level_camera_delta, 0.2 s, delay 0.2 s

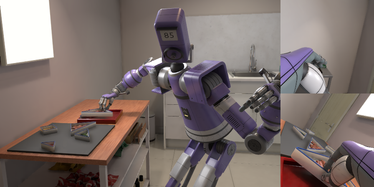R -251 476 1848, -28 89 -36, -60 -45 -66, 0, tips 16 40 124, 21 56 125, 4 53 125, -13 52 120. L 339 227 884, -83 54 -14, 11 41 91, 96, tips 15 12 123, 21 -106 124, 4 -106 125, -13 -107 122. Base. Camera 550, -1 20 98, 100 3 0

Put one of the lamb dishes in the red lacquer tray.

R499519501500500500500t498527487i499480491m501494497r501495497 L500500500 B500500500
